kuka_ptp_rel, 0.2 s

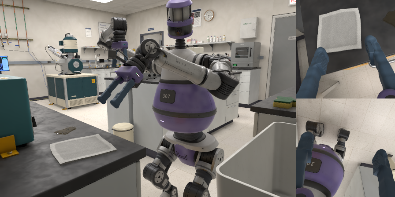R joints 123 31 -92 101 -59 99 -108, 408 -121 1107, 0 0 -100, 0 -100 0, 100. L joints 75 31 -52 73 46 -72 26, 745 259 1015, 73 -6 -69, -9 -100 0, 64. Torso joints 158. Camera 1088 770 1130, -69 -70 -19, -71 71 -2

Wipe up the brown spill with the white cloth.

R: PTP_REL {A1 0.03, A2 -0.07, A3 0.02, A4 0.00, A5 0.02, A6 0.00, A7 0.05}
L: PTP_REL {A1 -0.03, A2 0.09, A3 0.03, A4 0.11, A5 0.02, A6 -0.01, A7 0.02}
